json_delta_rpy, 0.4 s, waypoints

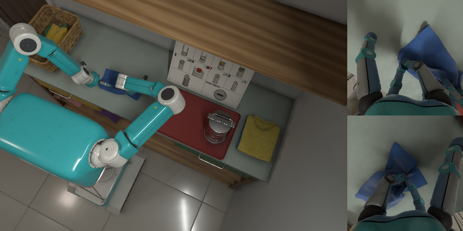R 448 -134 45, 34 2 -94, -94 -6 -34, 0, tips 0 -5 122, 95 0 109, 0 7 122, -95 0 109. L 398 75 44, 34 3 -94, 94 6 34, 0, tips 0 1 123, 75 0 122, 0 -5 127, -75 0 122. Base. Camera -44 -583 1330, 31 14 -94, 40 -92 0

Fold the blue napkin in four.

{"right": {"position": {"x": -1.8, "y": -2.8, "z": -4.5}, "thumb": {"thumb_x": 0.0, "thumb_y": 2.9, "thumb_z": -1.4}, "index": {"index_x": 1.4, "index_y": 0.0, "index_z": -1.6}, "middle": {"middle_x": 0.0, "middle_y": -4.8, "middle_z": -2.5}, "ring": {"ring_x": -1.4, "ring_y": 0.0, "ring_z": -1.6}}, "left": {"position": {"x": -0.9, "y": -2.8, "z": -4.8}, "thumb": {"thumb_x": 0.0, "thumb_y": -26.3, "thumb_z": -22.1}, "index": {"index_x": -0.1, "index_y": 0.0, "index_z": 0.1}, "middle": {"middle_x": 0.0, "middle_y": 45.1, "middle_z": -42.0}, "ring": {"ring_x": -0.8, "ring_y": 0.0, "ring_z": -0.5}}}
